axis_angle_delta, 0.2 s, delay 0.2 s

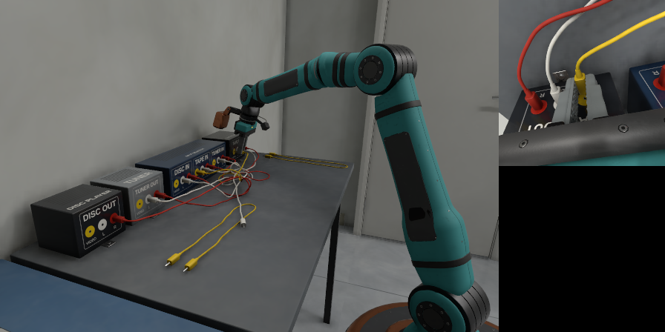R 720 -502 857, 23 -3 -97, 14 99 0, 12. Camera 361 769 1198, 24 -93 -29, -97 -25 1

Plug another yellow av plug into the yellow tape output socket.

position: 1.0 -0.2 0.0; rotation: -0.58 -0.33 0.74 0.1; gripper: 0.0
